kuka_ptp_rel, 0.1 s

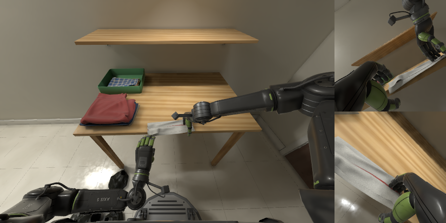R joints 103 33 -124 112 -123 55 -93, 469 -111 22, -14 -1 -99, 98 11 -14, 68, tips 15 5 125, 21 88 126, 4 88 125, -13 88 121, -28 91 109. L joints 21 38 -89 121 -74 -82 102, 376 71 12, 84 -13 -53, -54 -2 -84, 52, tips 15 -13 124, 21 -80 125, 4 -80 126, -13 -81 122, -28 -83 110. Torso joints 324. Base. Head 0 46. Camera 102 0 534, 70 0 -72, 0 -100 0

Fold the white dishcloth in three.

R: PTP_REL {A1 0.00, A2 0.03, A3 0.12, A4 0.50, A5 -0.05, A6 0.66, A7 0.92}
R: GRIP(67.5)
L: GRIP(51.6)
